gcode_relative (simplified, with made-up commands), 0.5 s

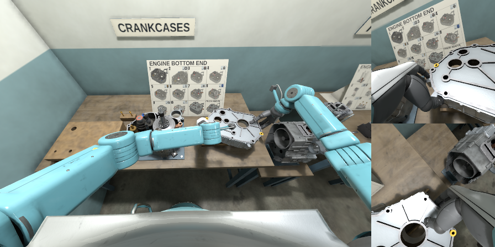R 510 -365 136, -6 78 -63, 6 -63 -78, 25, tips 15 27 122, 17 69 123, 3 64 125. L 475 -118 129, 13 -31 -94, -90 -43 2, 30, tips 14 -20 123, 15 -85 124, 7 -44 63. Base. Camera 125 -2 654, 61 -1 -79, -2 -100 0

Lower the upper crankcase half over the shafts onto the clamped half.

T1 G91 G1 X-0.8 Y13.3 Z98.4 A0.3 B-1.0 C0.2 S9.5
T1 M100 (thumb) -1.6 -0.3 0.4
T2 G91 G1 X-2.2 Y13.3 Z97.5 A-0.3 B-0.7 C0.3 S14.4
